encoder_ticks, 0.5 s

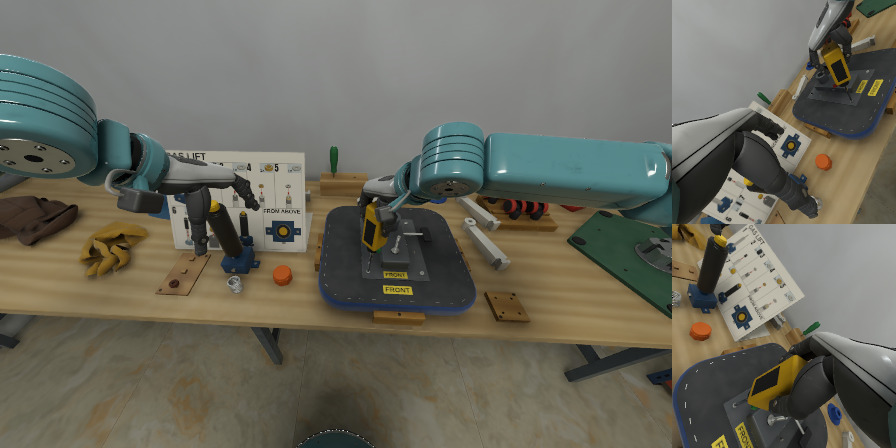R joints 104 38 -91 118 62 -71 61, 499 -78 1015, 3 -1 -100, 91 41 2, 35, tips 8 20 124, 24 67 125, 6 72 125. L joints 125 62 -97 133 82 -68 51, 431 182 1078, 0 0 -100, -91 41 0, 96, tips 15 12 123, 21 -106 124, 4 -106 125. Torso joints 278. Base. Camera 161 1 1338, 72 1 -69, 1 -100 0
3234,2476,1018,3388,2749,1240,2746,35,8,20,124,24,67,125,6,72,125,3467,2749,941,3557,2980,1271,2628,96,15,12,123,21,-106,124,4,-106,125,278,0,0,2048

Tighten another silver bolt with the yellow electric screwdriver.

3240,2495,1029,3378,2795,1272,2654,20,31,64,105,22,49,118,5,47,114,3468,2750,942,3559,2981,1270,2630,96,15,12,123,21,-106,124,4,-106,125,278,0,0,2048
